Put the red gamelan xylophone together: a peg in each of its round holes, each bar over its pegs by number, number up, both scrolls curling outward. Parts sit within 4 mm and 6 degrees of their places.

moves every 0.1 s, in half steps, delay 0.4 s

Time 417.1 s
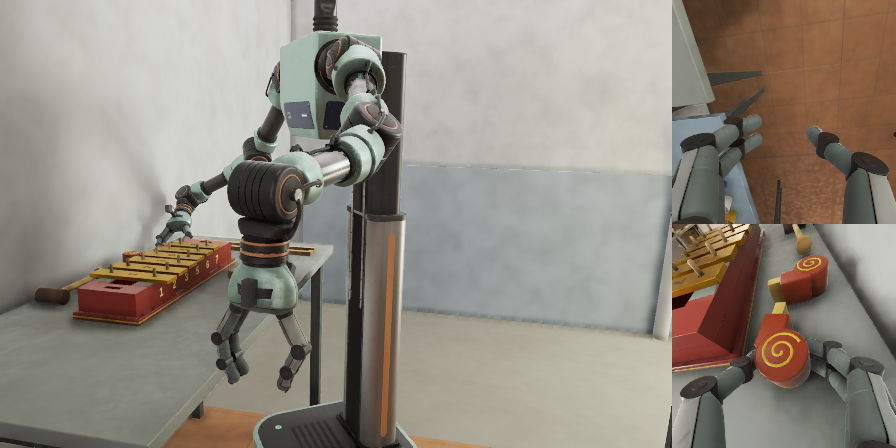C511 R365604667496560420405522521047t500468645i512530646m488535646e433528697 L476577402496600498593503462049t500534646i512468646m488468647e512504474

R501458502502504494500
R501454502503508489500
R500448500508514479500
R500440500513520470500
R500434500517524465500
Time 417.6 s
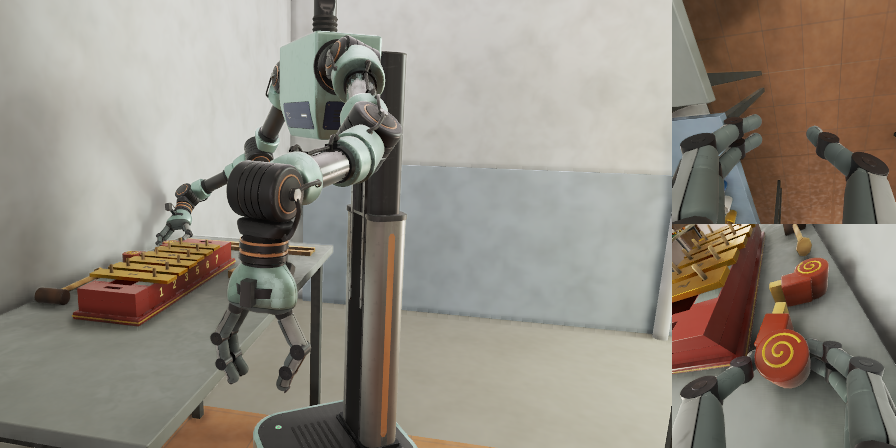C511 R365601667496561421405523522047t500468645i512530647m488535646e437526702 L475576403496600498593503462049t500534646i512468646m488468647e512504474

R502432499517526463500
R502430499518526461500
R502434499518526461500
R505438497515526463500
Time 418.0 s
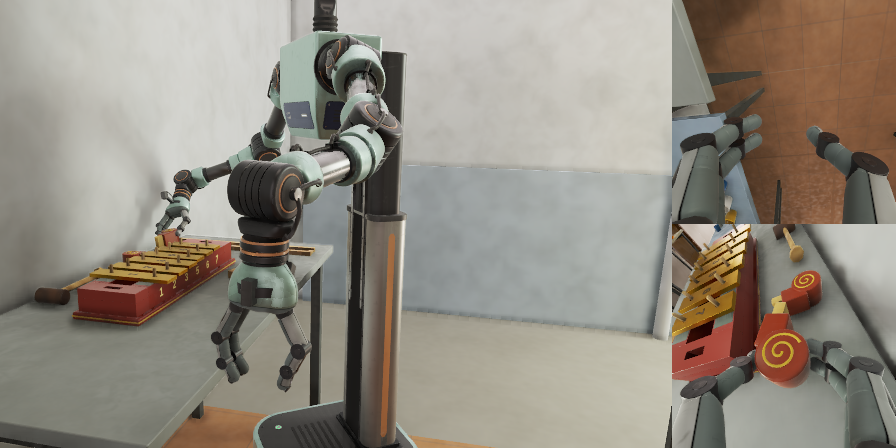C511 R365590667498567426414536535047t500468645i512530647m488535647e440520711 L476576403496600498593503462049t500534646i512468646m488468647e512504474

R509440497516526461500
R517446493518526461500
R524454488518526461500
R531462486518526461500
